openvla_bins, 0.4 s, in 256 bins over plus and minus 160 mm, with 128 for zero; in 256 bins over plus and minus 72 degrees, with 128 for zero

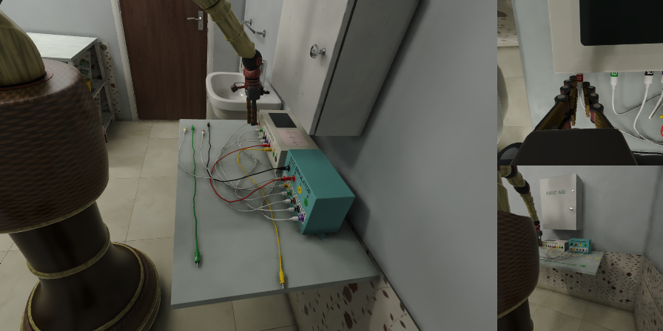R 19 -212 1186, 2 78 62, 20 61 -77, 10. Base. Camera 604, 11 -79 -60

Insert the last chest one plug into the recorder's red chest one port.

134 125 129 130 128 127 0 128 128 128
